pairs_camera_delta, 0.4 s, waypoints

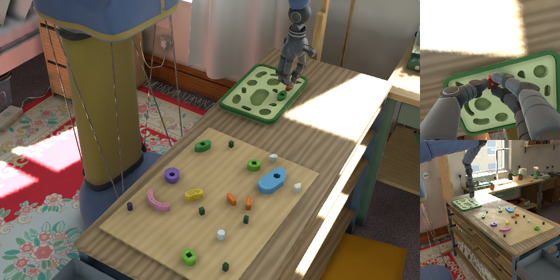R 297 -220 2035, -2 79 61, -76 39 -53, 4, tips 0 -14 177, 15 13 178, -15 13 178. Base. Camera 1185, 1 -78 -63

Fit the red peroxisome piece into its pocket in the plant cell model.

position x=+36 y=-40 z=+56 rotation rx=+0.5 ry=-8.0 rz=-6.5 grip=-4 thumb thumb_x=+0 thumb_y=+7 thumb_z=-2 index index_x=+0 index_y=-6 index_z=-2 middle middle_x=+0 middle_y=-6 middle_z=-2 | base forward=+0 left=+1 turn_left=+0.0
